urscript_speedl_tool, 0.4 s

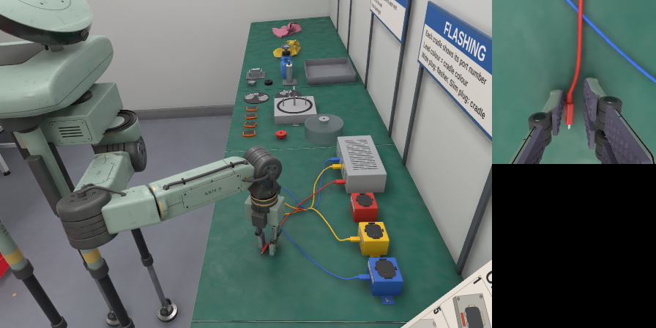R -9 707 656, 0 100 0, 91 0 -41, 21. Base. Camera 1525, -5 57 82, 100 9 0

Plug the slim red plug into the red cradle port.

speedl(in_tool([0.011, -0.001, -0.036, 0.00, 0.00, 0.00]), a=5)
rq_move(210)
set_base([0.000, 0.000, 0.000])
